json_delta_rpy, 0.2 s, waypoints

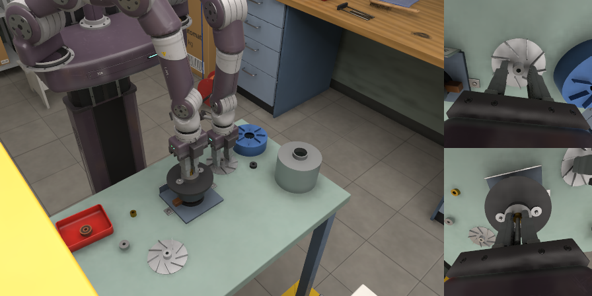R 389 10 122, 0 0 -100, 0 100 0, 17. L 331 178 24, 0 0 -100, -1 100 0, 38. Base. Camera 1041 -424 886, -57 49 -66, 64 77 2

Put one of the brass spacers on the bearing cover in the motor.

{"right": {"position": {"x": -1.0, "y": 0.4, "z": -1.5}, "rotation": {"roll": 0.1, "pitch": 0.1, "yaw": 0.0}, "grip": 0.34}, "left": {"position": {"x": 0.1, "y": 0.2, "z": 0.0}, "grip": 0.00}, "base": {"forward": 0.1, "left": 0.1, "turn_left": 0.0}}
